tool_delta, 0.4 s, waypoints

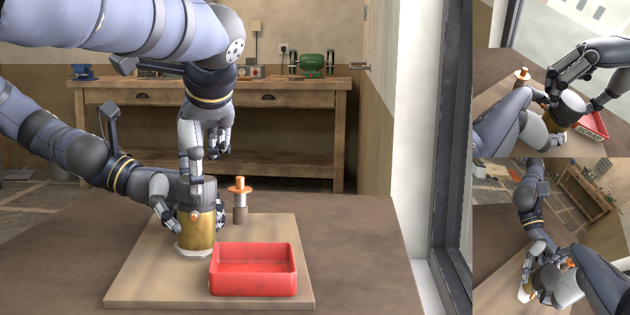R -58 187 741, 0 100 0, -17 0 98, 50, tips 17 14 124, 24 78 126, 6 80 125, -10 42 56, -22 42 51. L -57 247 747, 42 44 -79, -88 0 -47, 44, tips 16 -14 124, 23 -72 125, 7 -73 126, -10 -43 56, -22 -42 51. Base. Camera 294, 0 20 98, 100 1 0

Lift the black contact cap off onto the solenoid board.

R499500500500500399485t497521496i499490499m500491499r500500500l501499501 L500501499500500500485t502466491i499517496m499518494r500501500l501500500 B500500500
